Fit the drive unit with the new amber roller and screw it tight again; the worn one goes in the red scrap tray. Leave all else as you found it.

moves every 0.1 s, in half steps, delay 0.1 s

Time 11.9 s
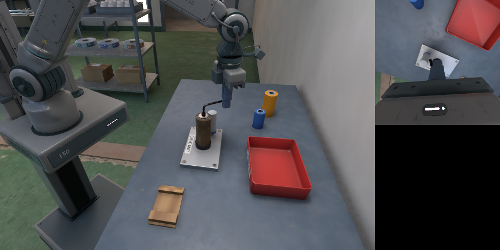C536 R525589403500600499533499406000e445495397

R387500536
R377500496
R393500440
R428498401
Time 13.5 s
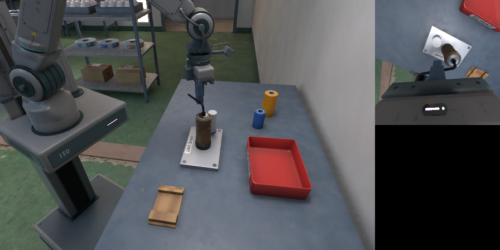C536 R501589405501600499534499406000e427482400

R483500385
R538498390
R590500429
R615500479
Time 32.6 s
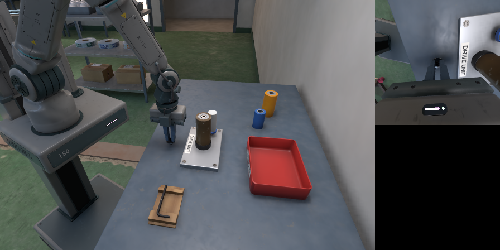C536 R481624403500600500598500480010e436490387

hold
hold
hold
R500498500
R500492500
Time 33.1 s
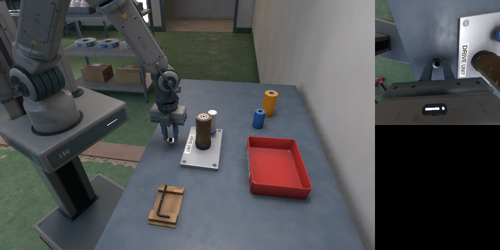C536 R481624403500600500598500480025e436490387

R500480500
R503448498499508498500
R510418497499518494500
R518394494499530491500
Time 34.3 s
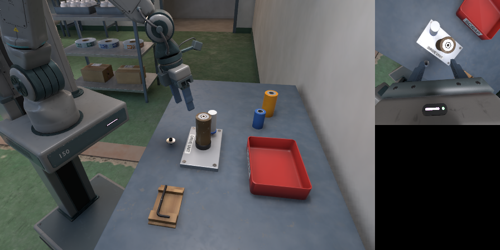C536 R496587399526597498544486412065e412476398

R561556485526578473500
R551562491518548483500
R536562495
R523552496
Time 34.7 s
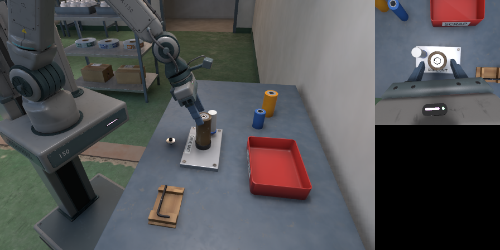C536 R508598396541591496491500400065e423480399

R515536498
R507518500
R503506501499500498460
R499500498500500500460
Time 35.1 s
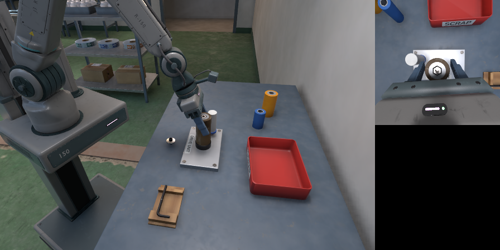C536 R512606396541591496490500400065e431484399

R499500498500500500460
R500500500500500500490
R500500500500500500490
R500500500500500500490
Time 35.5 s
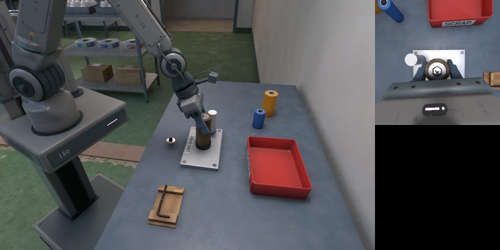C536 R512606396542591496490500400049e431484400

hold
hold
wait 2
R500472500
R502442499
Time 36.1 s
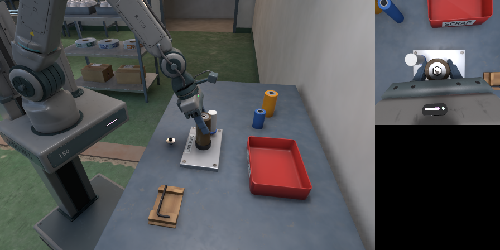C536 R512606396542591496490500400049e430484399

R500408500
R499394498
R500384500
R507392496
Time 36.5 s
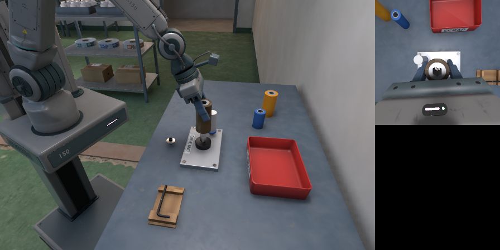C536 R512590396541591496490500400049e421479399

R544432484500502500500
R585482467500504500500
R613522455500506500500
R614538454
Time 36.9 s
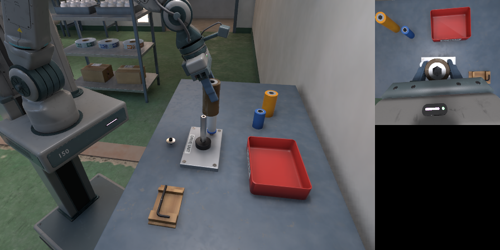C536 R520576393541591496489500401049e419479397

R610546454499504498500
R610552454499506498500
R609556457499506498500
R603556458499504498500
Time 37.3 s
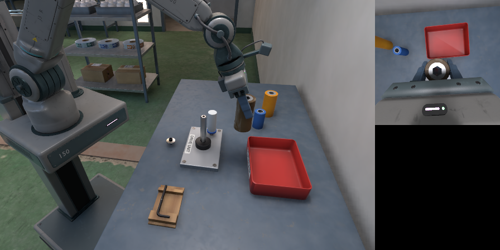C536 R546587383541591494484500401049e445496390

R583554468499504498500
R560548476
R531528489
hold
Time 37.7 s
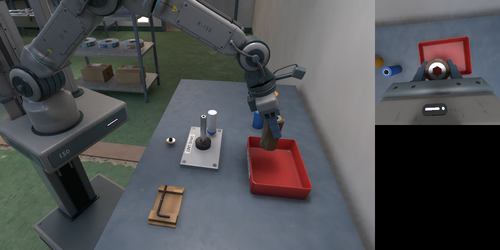C536 R561597377541591492482500402049e457509388

R500498500
hold
R500504500
R498528501
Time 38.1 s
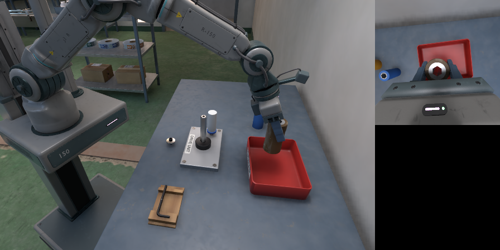C536 R562598376541591492482500402049e457510388

R498554504
R499568505
R499562503502500499500
R498544501
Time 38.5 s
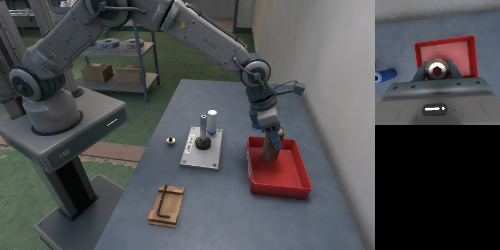C536 R562607377541591492482500402049e459513388

R497528499
R498510501
hold
hold
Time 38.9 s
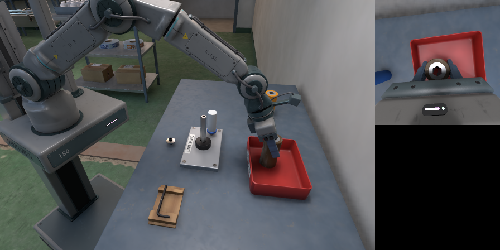C536 R562613377542591493482500402049e461516387

R498502501
R498502501501500502523
hold
hold
R500498500
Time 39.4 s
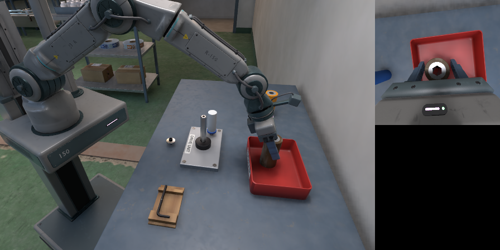C536 R562614377541591493482501402072e461516387

R498494501
R488470503
R476438507
R476406519
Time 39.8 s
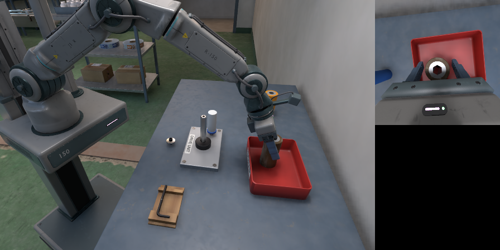C536 R561612377541591493482501402072e460514387

R486394539500498500500
R503402565500496500500
R518420587500492500528
R528458604500490500500
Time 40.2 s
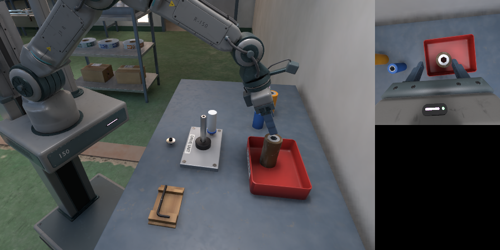C536 R558590387542591494484501401072e452503394

R533492615500490500500
R532518622500490500500
R532528622500490500500e532534551
R530534619499490498500e534540550
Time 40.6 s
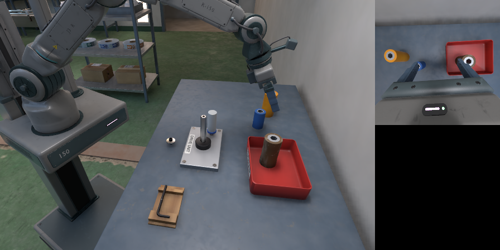C536 R564589411542591497491501400100e458507405

R532536618501490497500
R531530621501490497500
R534524617499490498500
R531524593
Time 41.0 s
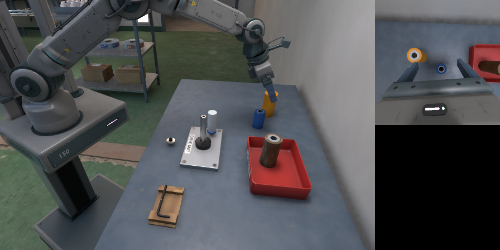C536 R570595432543590499497501400100e463514413

R528528564500496500500
R517518529502498499500
R506506510502498499500
R500498500
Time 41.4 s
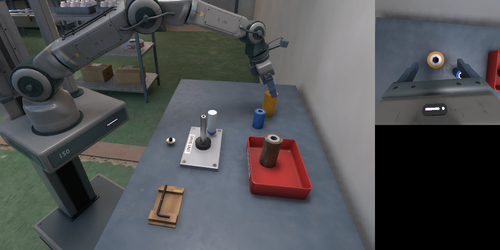C536 R575600447543590501501500400100e468525422

hold
hold
hold
R502522503500498500500
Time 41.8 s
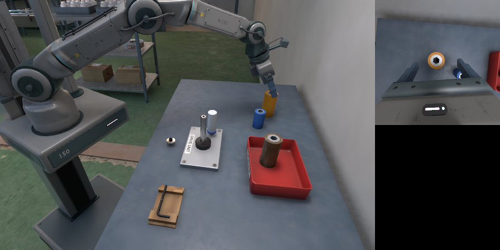C536 R575600447543590501501501400100e468525422

R509546507500496500500
R517560506
R523554503
R521544500
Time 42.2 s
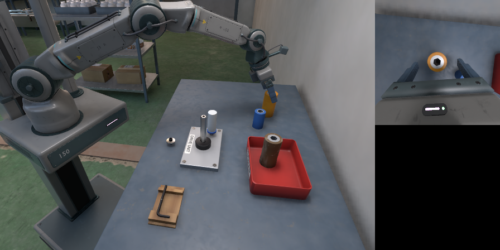C536 R577607448543590502503501400100e470530422

R516532500
R509516499
hold
hold
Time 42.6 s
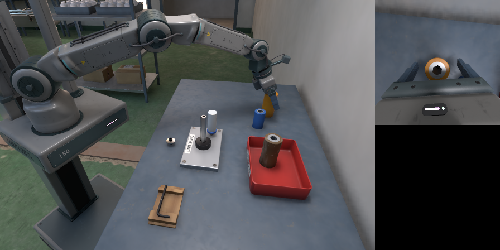C536 R580614448543590502503501400100e473538423

R499500498500500500460
R499500498500500500460
R500500500500500500460
R500498500500500500460
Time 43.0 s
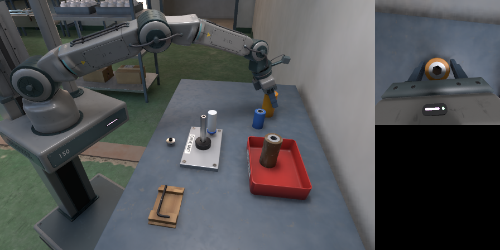C536 R580614448543590502503501400049e473538423

R500500500500500500490
R500498500500500500490
R500498500500500500490
R500490500
R497474499
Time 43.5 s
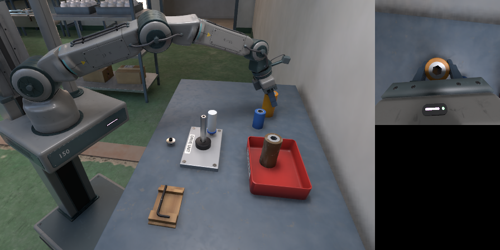C536 R580614448543590502503500400049e473538423

R489434493
R475398482
R457378467
R440386456
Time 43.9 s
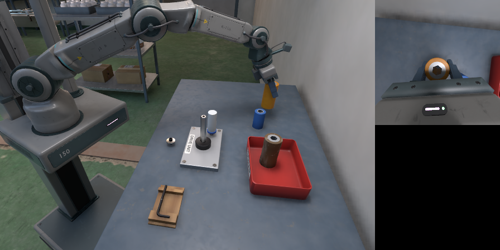C536 R577600445543590502503500400049e470530422

R420408443498498501500
R404430431
R395448423
R391458420500498500500
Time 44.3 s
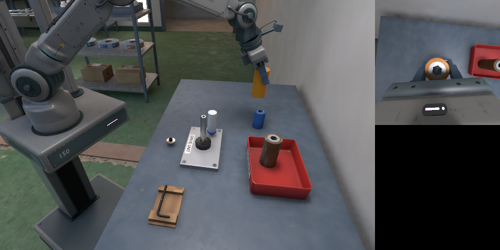C536 R558581431543590501504500400049e451500411

R391468420
R390474419
R389476417
R387478418499498503500
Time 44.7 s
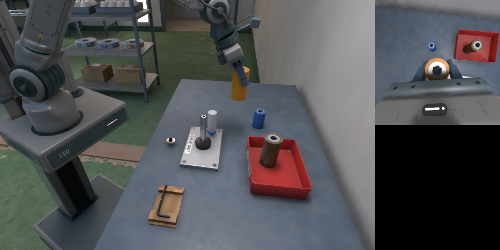C536 R539576417544590502505500400049e437488404

R387480418
R393486421
R414508437500498500500
R440526456
